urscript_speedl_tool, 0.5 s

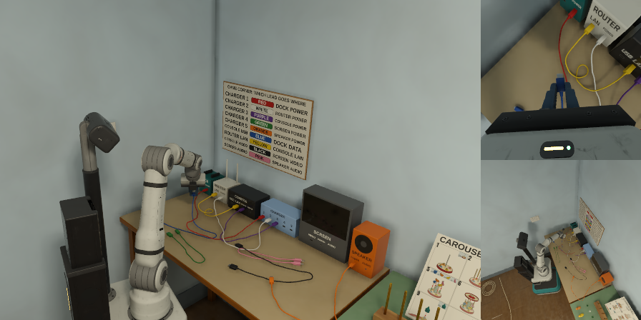R -194 844 1749, -3 90 44, 100 0 6, 16. Base. Camera 970, 1 36 93, 100 -3 0

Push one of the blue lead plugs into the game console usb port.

speedl(in_tool([0.021, 0.163, 0.062, -0.54, 0.00, 1.12]), a=5)
rq_move(237)
set_base([0.000, 0.000, 0.000])
